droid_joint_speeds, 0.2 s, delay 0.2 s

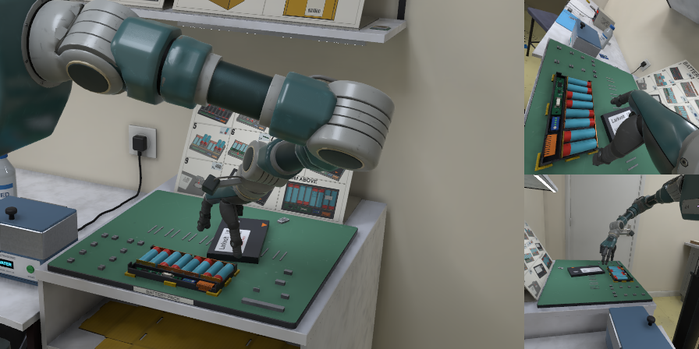R joints 39 76 -76 117 80 -23 -28, 394 -193 76, 7 7 -99, 52 85 10, 96, tips 15 -12 123, 23 103 125, 6 106 125, -10 40 66, -21 39 60. Torso joints 836. Base. Camera -780 -726 677, 88 34 -34, 37 -93 4

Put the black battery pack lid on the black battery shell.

[0.49, -0.69, 0.05, -0.95, 0.72, -1.22, -1.48, 0.00, 0.000, 0.000, 0.000, 0.000, 0.000, 0.000, 0.000, 0.000, 0.000, 0.000, 0.000, 0.000, 0.000, 0.000, 0.000, -0.004, 0.000, 0.000, 0.00]
